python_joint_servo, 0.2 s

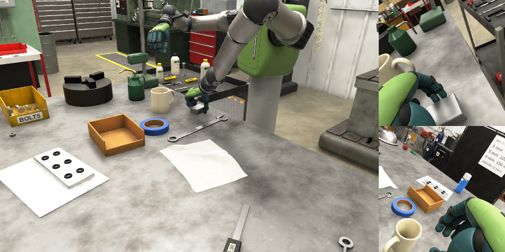R joints 71 63 -60 124 85 -49 20, 477 -119 1136, 8 37 -93, 70 64 32, 25, tips 15 27 124, 21 66 125, 4 67 126, -13 67 121, -28 70 110. L joints -65 146 29 127 -24 -9 129, 370 68 919, -13 -17 -98, -49 87 -9, 54, tips 15 -13 124, 24 -81 125, 6 -82 125, -9 -40 66, -21 -39 60. Camera 799 1168 1398, -30 -85 -43, -94 33 1
right.servo_j([1.239, 1.104, -1.050, 2.171, 1.482, -0.851, 0.350])
right.gripper.move(0.025)
right.move_thumb(0.015, 0.027, 0.124)
right.move_index(0.021, 0.066, 0.125)
right.move_middle(0.004, 0.067, 0.126)
right.move_ring(-0.013, 0.067, 0.121)
right.move_little(-0.028, 0.070, 0.110)
left.servo_j([-1.135, 2.556, 0.498, 2.218, -0.423, -0.164, 2.255])
left.gripper.move(0.054)
left.move_thumb(0.015, -0.013, 0.124)
left.move_index(0.024, -0.081, 0.125)
left.move_middle(0.006, -0.082, 0.125)
left.move_ring(-0.009, -0.040, 0.066)
left.move_little(-0.021, -0.039, 0.060)

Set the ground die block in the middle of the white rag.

left.gripper.move(0.046)
left.move_thumb(0.015, -0.017, 0.124)
left.move_index(0.024, -0.076, 0.125)
left.move_middle(0.006, -0.077, 0.125)
left.move_ring(-0.010, -0.041, 0.066)
left.move_little(-0.022, -0.039, 0.060)
